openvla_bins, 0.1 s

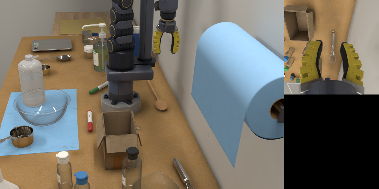R 72 -142 1081, -2 83 56, 99 -6 13, 34. Camera 748, 3 -88 -48

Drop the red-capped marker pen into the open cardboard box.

114 137 138 136 130 129 94
